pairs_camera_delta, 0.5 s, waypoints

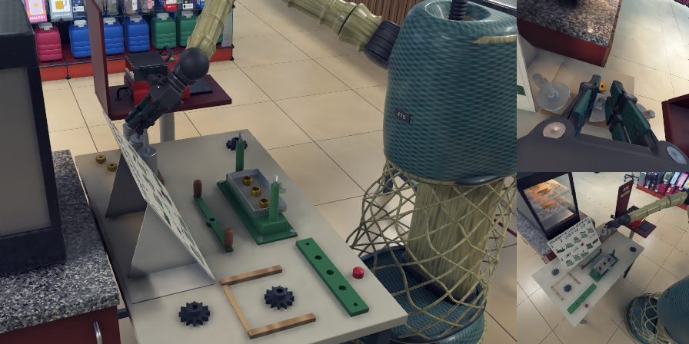R -341 -137 1806, -70 70 10, -39 -49 78, 20. Base. Camera 969, 4 -86 -51

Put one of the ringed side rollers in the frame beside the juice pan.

position x=+0 y=-11 z=-6 grip=-20 | base forward=+0 left=+0 turn_left=+0.0
